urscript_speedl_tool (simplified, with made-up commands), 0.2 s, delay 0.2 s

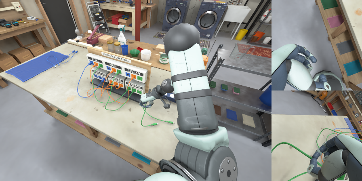R 56 549 394, -3 100 0, -99 -3 11, 0, tips 15 31 91, 16 42 92, 5 38 52, -8 36 47. L -506 335 42, 75 57 32, 65 -72 -24, 20, tips 14 -17 90, 14 -62 91, 5 -37 62, -8 -34 55. Base. Head -37 46. Camera 681, 0 72 69, 100 0 0

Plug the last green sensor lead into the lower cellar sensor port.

right: speedl(in_tool([0.005, 0.082, 0.108, 0.04, 0.02, 0.00]), a=5)
right: rq_move(255)
right: set_thumb([0.000, 0.000, 0.000])
right: set_index([0.000, 0.000, 0.000])
right: set_middle([0.000, 0.000, 0.000])
right: set_ring([0.000, 0.000, 0.000])
left: speedl(in_tool([0.000, 0.000, 0.000, 0.00, 0.00, 0.00]), a=5)
left: rq_move(192)
left: set_thumb([0.000, 0.000, 0.000])
left: set_index([0.000, 0.000, 0.000])
left: set_middle([0.000, 0.000, 0.000])
left: set_ring([0.000, 0.000, 0.000])
set_base([0.000, 0.000, 0.00])
set_head([0.00, 0.00])
